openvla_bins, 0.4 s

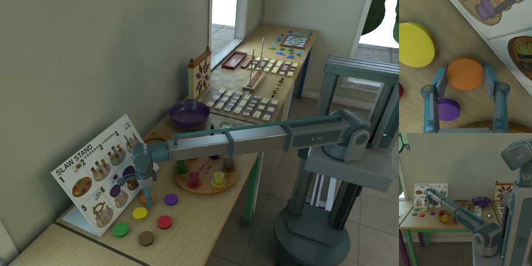R -219 269 1277, 0 82 57, -39 -53 75, 57. Base. Camera 971, 0 -82 -58

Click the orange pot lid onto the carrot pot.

142 77 116 128 135 133 123 128 128 128
